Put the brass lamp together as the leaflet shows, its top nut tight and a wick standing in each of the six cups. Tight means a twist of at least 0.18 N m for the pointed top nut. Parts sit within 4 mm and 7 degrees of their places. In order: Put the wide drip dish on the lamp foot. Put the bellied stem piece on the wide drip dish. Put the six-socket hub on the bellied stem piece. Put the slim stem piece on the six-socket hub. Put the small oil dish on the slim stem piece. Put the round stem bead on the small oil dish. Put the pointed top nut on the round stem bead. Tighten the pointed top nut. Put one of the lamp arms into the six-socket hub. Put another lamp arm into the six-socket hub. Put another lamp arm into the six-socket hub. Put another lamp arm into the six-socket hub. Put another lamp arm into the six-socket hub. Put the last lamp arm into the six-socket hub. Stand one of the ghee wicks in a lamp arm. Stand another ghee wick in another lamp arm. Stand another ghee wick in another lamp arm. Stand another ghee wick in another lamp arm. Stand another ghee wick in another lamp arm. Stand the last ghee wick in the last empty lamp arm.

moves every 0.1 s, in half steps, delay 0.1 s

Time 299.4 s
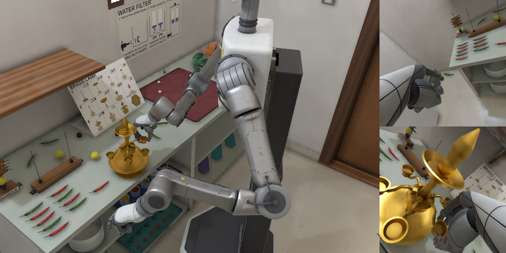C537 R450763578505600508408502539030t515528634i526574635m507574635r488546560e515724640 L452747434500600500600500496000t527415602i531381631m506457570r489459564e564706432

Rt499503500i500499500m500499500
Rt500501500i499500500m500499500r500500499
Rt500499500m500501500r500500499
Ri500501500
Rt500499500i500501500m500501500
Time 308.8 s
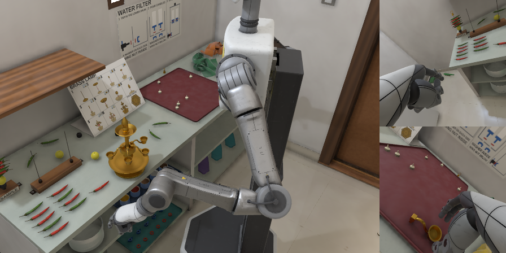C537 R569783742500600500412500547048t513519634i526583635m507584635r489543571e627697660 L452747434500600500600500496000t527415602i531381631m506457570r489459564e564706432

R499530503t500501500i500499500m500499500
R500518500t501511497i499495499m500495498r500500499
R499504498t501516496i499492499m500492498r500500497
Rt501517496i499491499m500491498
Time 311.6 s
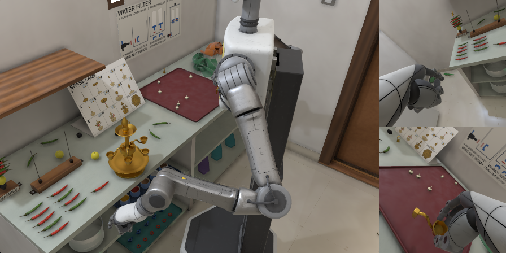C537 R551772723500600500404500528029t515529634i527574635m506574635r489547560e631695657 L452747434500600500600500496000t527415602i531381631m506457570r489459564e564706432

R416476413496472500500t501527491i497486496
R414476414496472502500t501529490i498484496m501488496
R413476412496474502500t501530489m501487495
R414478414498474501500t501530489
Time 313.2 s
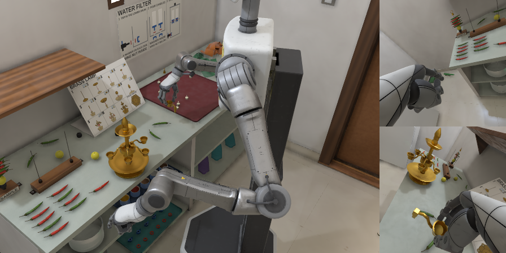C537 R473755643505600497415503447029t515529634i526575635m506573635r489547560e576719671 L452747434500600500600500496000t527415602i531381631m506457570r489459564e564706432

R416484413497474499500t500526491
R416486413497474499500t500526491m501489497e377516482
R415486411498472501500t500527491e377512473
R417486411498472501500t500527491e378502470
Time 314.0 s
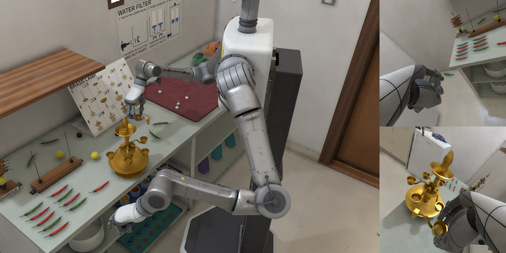C537 R438751606508600499442504418029t515529634i526574635m507574635r489547560e528721661 L452747434500600500600500496000t527415602i531381631m506457570r489459564e564706432

R416492413498474501500t499526492
R419494414498474501500t500526491m500489497
R424494416498476501500t500527491i497486496
R440500422498484501500t500527491
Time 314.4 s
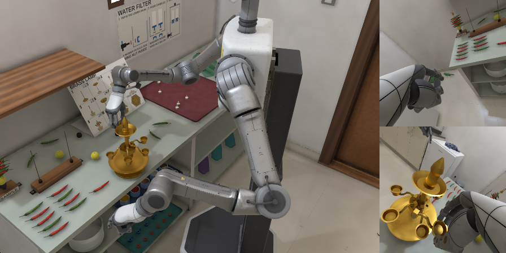C537 R417750584510600500462504408029t515529634i526574635m507574635r489547560e497711645 L452747434500600500600500496000t527415602i531381631m506457570r489459564e564706432

R464508431499492503500t500528491i497485496m499489496
R483518448t500528491e472484467
R495524474t500528491i498485496e486490489
R500520491t500527491e495498494
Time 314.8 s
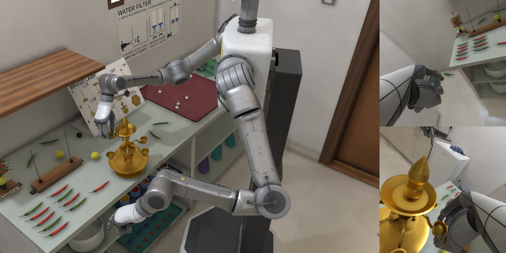C537 R411753572509600501466504406029t515529634i525575635m506573635r489547560e490707637 L452747434500600500600500496000t527415602i531381631m506457570r489459564e565706432

Rt499527490
R503500501498500501500t499527491
Rt499527491
Rt499527490
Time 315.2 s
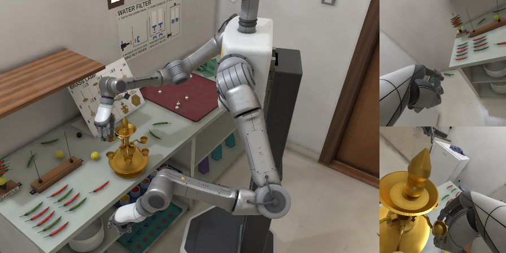C537 R411755571509600500466504406029t515529634i526575635m506573635r489547560e490707636 L452747434500600500600500496000t527415602i531381631m506457570r489459564e564706432

Rt499527491
Rt499527491
R504498505t499527491
Rt499527491
Rt499526491
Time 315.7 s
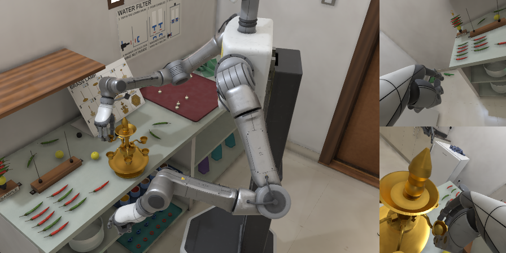C537 R411755572509600500466503406029t515529634i526575635m506573635r489547560e490707636 L452747434500600500600500496000t527415602i531381631m506457570r489459564e564706432

R503496503t499526492
Rt498526492
R503498501t498526492
R503502501506502504500t498526491i498486496m501490497
R501504502510504507500t498526491
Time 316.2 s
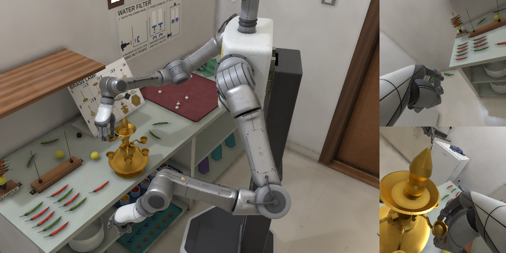C537 R411755572509600501466504406029t515528634i526574635m506573635r489547560e490707637 L452747434500600500600500496000t527415602i531381631m506457570r489459564e564706432

R503504501506502504500t498526491
R503502501t498526491
R501502502t498526491
R501502502t498526491
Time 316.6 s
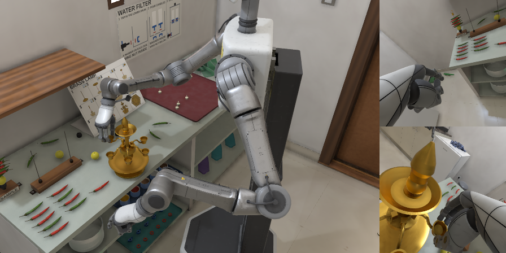C537 R411757572506600505464507407029t515529634i526574635m507574635r489547560e491708636 L452747434500600500600500496000t527415602i531381631m506457570r489459564e564706432

R503506503t498526491
R505508502t498526491
R503506501t498526491
Rt498526491
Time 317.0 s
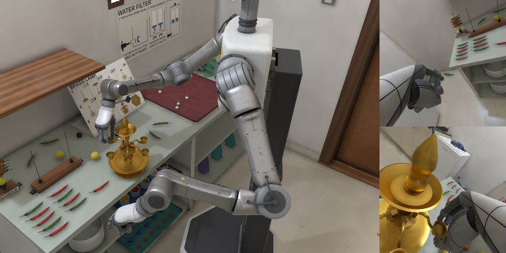C537 R411759572506600505464507407029t515529634i526574635m507574635r489547560e491708636 L452747434500600500600500496000t527415602i531381631m506457570r489459564e564706432

Rt498527491
Rt498527491
R505496502t498527491
R505492502t498526491
R504488500t498526491
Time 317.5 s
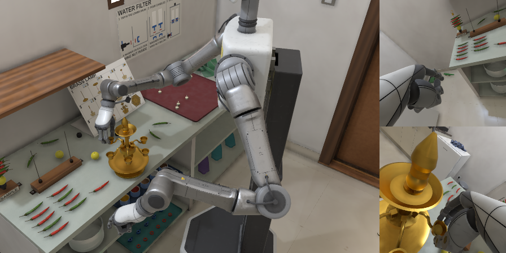C537 R411759572506600505464507407029t515529634i526574635m507574635r489547560e491708636 L452747434500600500600500496000t527415602i531381631m506457570r489459564e564706432

R503484501t498526491
R503486501t498527491
R503490501t498527491m499489496
Rt498527491
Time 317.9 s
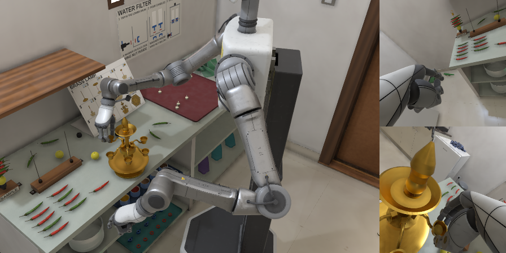C537 R411756572506600505464507407029t515529634i526574635m507574635r489547560e491708636 L452747434500600500600500496000t527415602i531381631m506457570r489459564e565706432

Rt498526491
Rt498527491i498485496
Rt498527490
R503498503501502502500t498528490m500489496
R503498501503504505500t498527490
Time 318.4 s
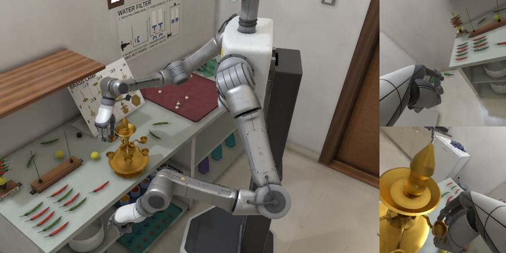C537 R411756572506600505464507407029t515529634i526574635m507573635r489547560e491708636 L452747434500600500600500496000t527415602i531381631m506457570r489459564e564706432

R503500501t498527490
R503502501t498527491
R503502501t498528490
R503502501t498528490i497484495m500488496
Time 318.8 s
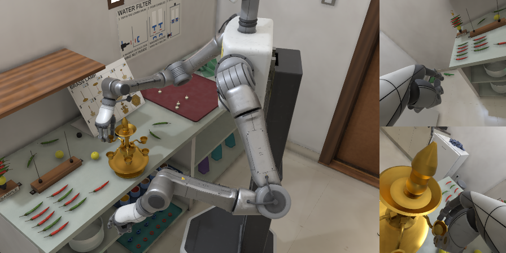C537 R411757572504600506462507408029t515529634i526574635m507573635r489547560e492708636 L452747434500600500600500496000t527415602i531381631m506457570r489459564e564706432

R503506503t498528490m500489496
R503510503t498527490i497485495
R503506501t498527491
Rt498528490
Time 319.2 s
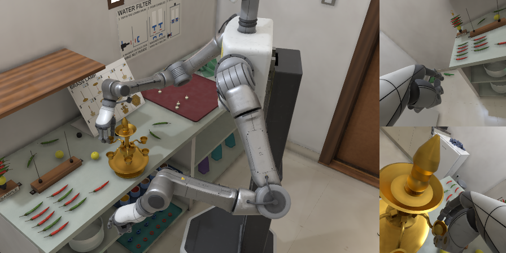C537 R411759572504600506462507408029t515529634i526574635m507573635r489547560e492709636 L452747434500600500600500496000t527415602i531381631m506457570r489459564e564706432

Rt498530489i498483495m500488496
Rt499531489m500487496
Rt499532489
R503504501t499531489
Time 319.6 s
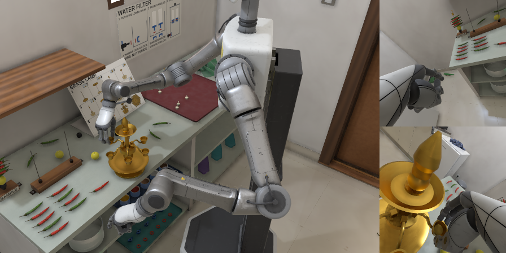C537 R411759572504600506463507408029t515529634i526574635m507573635r489547560e492709636 L452747434500600500600500496000t527415602i531381631m506457570r489459564e564706432

R503510501t498530489m499488495
R503514501499500498500t498528490i498485496m499489496
R503512501t498527491
R503504501t498527491
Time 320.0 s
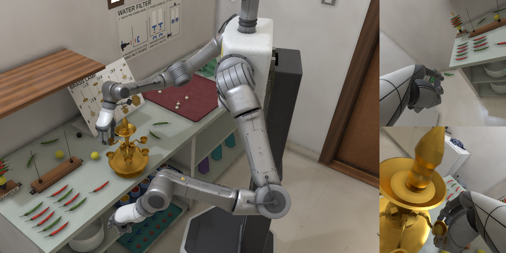C537 R411761572505600506463507408029t515529634i526574635m507573635r489547560e492709635 L452747434500600500600500496000t527415602i531381631m506457570r489459564e564706432

Rt498527491i497486496
R503498503t497526491
Rt497526491m500490496
Rt498520494i499489497m500492497
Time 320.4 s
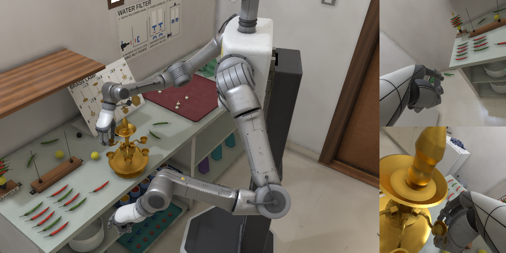C537 R411762572505600506463507408029t515529634i526574635m506573635r489547560e492709635 L452747434500600500600500496000t527415602i531381631m506457570r489459564e564706432

Rt499507498i500496499m500497499
R503498501t500499500i500501500m500500501
Rm500501500
Ri500501500
Rt500500499i500501500m500501499
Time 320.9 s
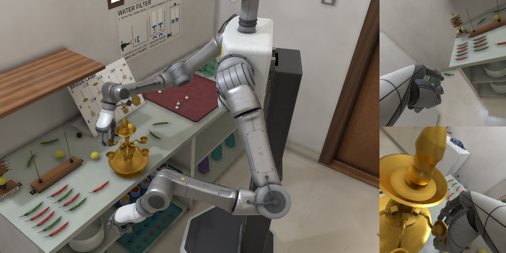C537 R411762572505600506463507408033t515526634i526576635m506575635r489547560e492709635 L452747434500600500600500496000t527415602i531381631m506457570r489459564e564706432

Rt500498500i500503500m500503500
Rt499492500i500506500m500507500r500499503
Rt499493500m500507500r500497506
Rt499496500m500504500r500497508
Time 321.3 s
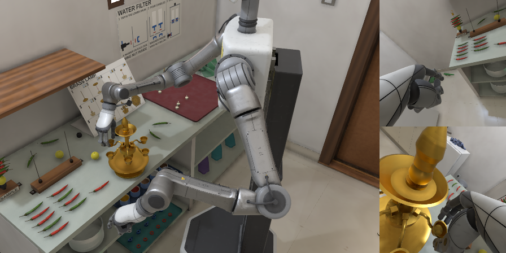C537 R411762572505600506463507408042t514522634i526581635m506580635r489546562e492709635 L452747434500600500600500496000t527415602i531381631m506457570r489459564e564706432

Ri499500500m501500500r500498507
Rm500499500r500500505
Rr500500503
hold
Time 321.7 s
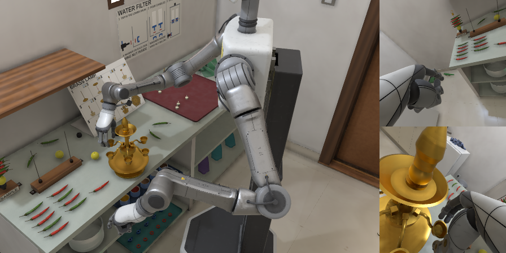C537 R411762572505600506463507408046t514520634i525582635m507582635r489544570e492709635 L452747434500600500600500496000t527415602i531381631m506457570r489459564e564706432

hold
R501478502
R497458503
R497450503500498500500
R499456503
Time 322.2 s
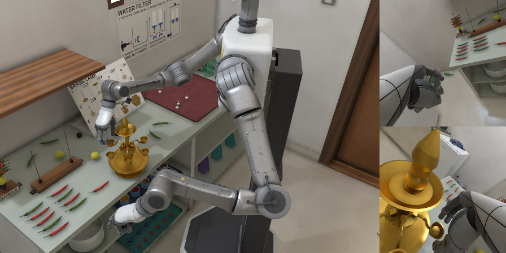C537 R411758572505600506463507408046t514520634i525582635m506582635r489543571e491708636 L452747434500600500600500496000t527415602i531381631m506457570r489459564e564706432

R501472502
hold
hold
hold
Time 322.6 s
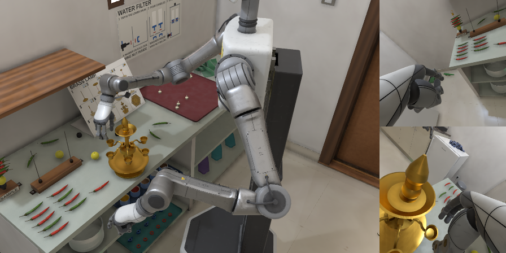C537 R410752572505600506463507407046t514520634i525582635m506582635r489543571e490706637 L452747434500600500600500496000t527415602i531381631m506457570r489459564e564706432

Rt500499501i500502501m500499500
Rt499493502i499509502m499490496
Rt497483502i495520502m499473478
Rt496476499i493522499m500467456
Rt497478497i494520497m501478458
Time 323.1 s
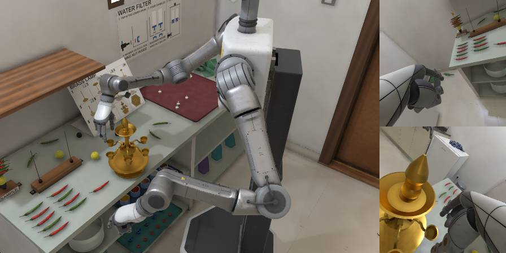C537 R410752572505600506463507407058t511503636i521601637m505554611r489543571e490706637 L452747434500600500600500496000t527415602i531381631m506457570r489459564e564706432

Ri495511497m501493474
Rm501498490
Ri499501500m500500494
Rm500501495
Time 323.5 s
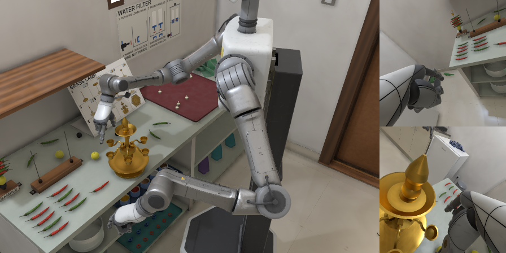C537 R410752572505600506463507407073t509490633i516612634m507546584r489543571e490706637 L452747434500600500600500496000t527415602i531381631m506457570r489459564e564706432

R509498511t501506501i500497501m500501497
R523496531501498502500t502510501i500495501
R538496558500498504500t502512501i500492501
R552494579501496506500t502511500i500490500
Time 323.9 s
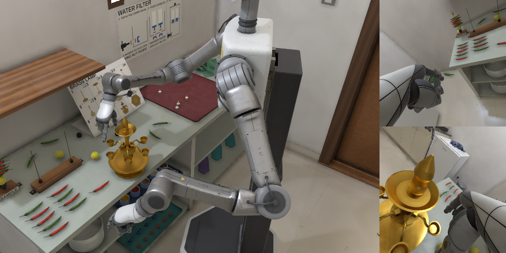C537 R414752579503600506464507407060t510500634i516605636m507547580r489543571e494709644 L452747434500600500600500496000t527415602i531381631m506457570r489459564e564706432

R563496594501494506500t502510500i500490500
R566498600500494504500t502510500i500490500
R567500603500494504500t502510500i500490500
R567502603501494506500t502511500i500490499
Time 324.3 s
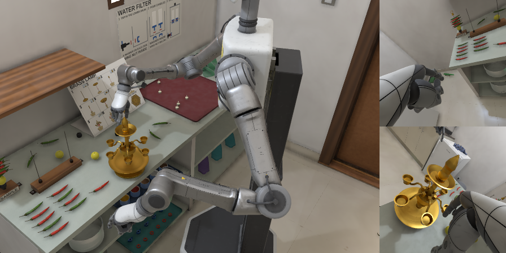C537 R428751600497600506468505406041t512512634i516592636m507547580r489543571e510711662 L452747434500600500600500496000t527415602i531381631m506457570r489459564e564706432

R568504605503494505500t502510500i500490499
R568506605502494504500t502509500i500490500e584490567
R568510605500494504500t501507500i500490500
R570512604500494504500t501507500i500490500
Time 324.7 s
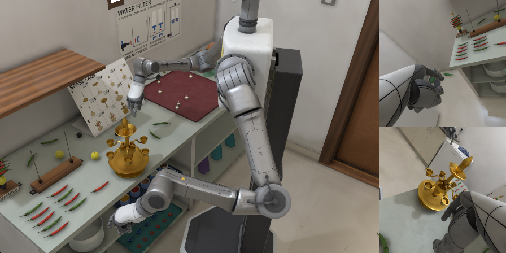C537 R442753623492599507471504404023t514524634i517579635m507547580r489543571e530709678 L452747434500600500600500496000t527415602i531381631m506457570r489459564e564706432

R568512605501492506500t501508500i500489500
R567514603501494506500t501507500i499496500
R567516601500494504500t501503500i500496500e584470543
R567518601500494504500t500499500i500499500
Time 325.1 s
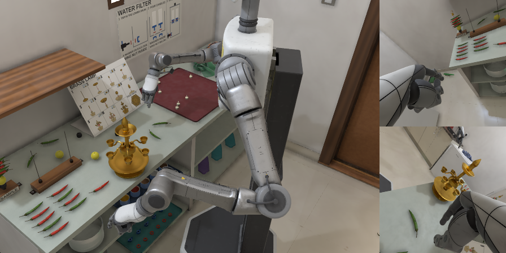C537 R455755643487599507475503403011t515531634i516571635m507547580r489543571e545704688 L452747434500600500600500496000t527415602i531381631m506457570r489459564e564706432

R567520601501494506500t501508497i502488497m500500499r500500499
R567522601501494506500t500500501i500499500m500501500r500500501
R567524601501494506500t500503499i500497499m500501500r500500501
R567526601501496506500t501513496i502488496m500500498r500500498
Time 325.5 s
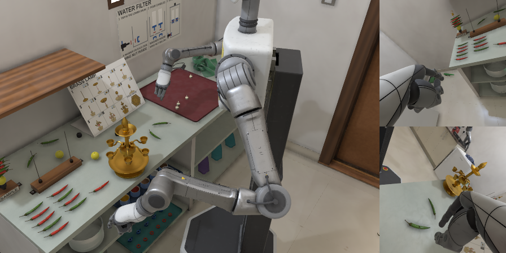C537 R469760666481598506480502402006t516534634i517565635m507547580r489543571e563696696 L452747434500600500600500496000t527415602i531381631m506457570r489459564e564706432

R566526600500496504500t500501500i500501500m500499500r500500499
R567528597502494504500t500508498i501494498m500499499r500500498
R565530598503494505500t498492503i498510503m500500502r500500502
R566532600501494506500
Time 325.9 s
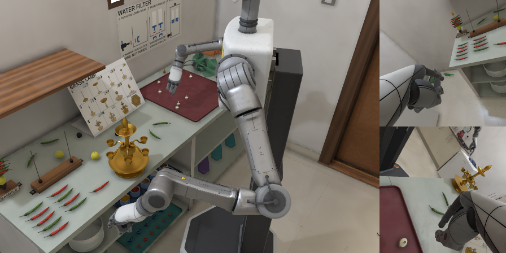C537 R483766688476597505484501401000t517541632i518560633m507547579r489543570e575689698 L452747434500600500600500496000t527415602i531381631m506457570r489459564e564706432

R565534598501494506500
R564534596501496506500
R561540589500496504500
R551546578502496504500t500499500
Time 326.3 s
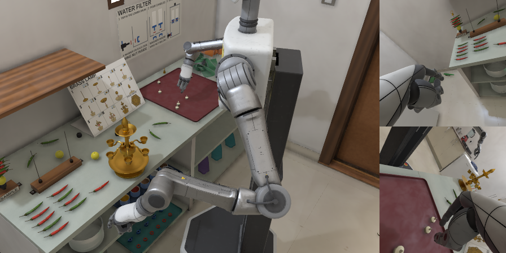C537 R497774710471596503488499401007t516534634i517567635m507547581r489543572e580688698 L452747434500600500600500496000t527415602i531381631m506457570r489459564e564706432

R536548554503496503500
R517546523
R505532506
hold
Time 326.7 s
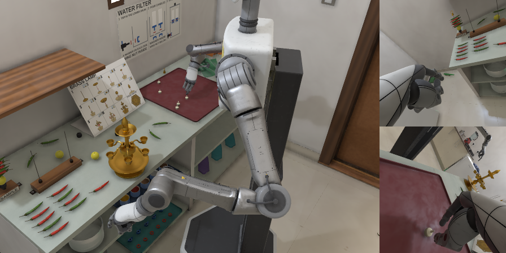C537 R503784720468595502490499401008t516533634i517567635m507547581r489543572e576693696 L452747434500600500600500496000t527415602i531381631m506457570r489459564e564706432

R501500497
hold
hold
hold
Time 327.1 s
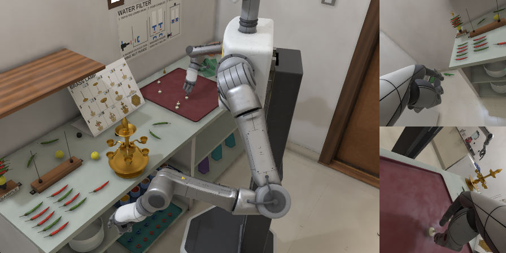C537 R503785720469595503490500401008t516533634i517567635m507547581r489543572e575694696 L452747434500600500600500496000t527415602i531381631m506457570r489459564e564706432

hold
R499498498
R498498496
hold
hold
